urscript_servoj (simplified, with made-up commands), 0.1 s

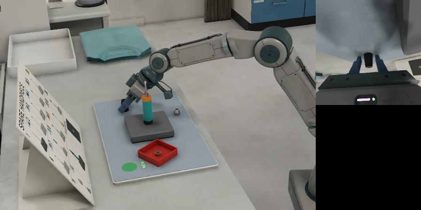R joints 12 27 -9 83 14 32 -14, 719 -204 30, 62 -15 -77, 24 97 1, 42. Torso joints 232. Base. Camera 529 1363 852, 4 -88 -47, -100 -2 -5
servoj([0.2117, 0.4740, -0.1530, 1.4422, 0.2431, 0.5516, -0.2415])
rq_move(159)
set_torso([0.232])
set_base([0.000, 0.000, 0.0000])

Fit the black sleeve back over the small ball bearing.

servoj([0.2115, 0.4734, -0.1535, 1.4403, 0.2426, 0.5540, -0.2409])
rq_move(251)
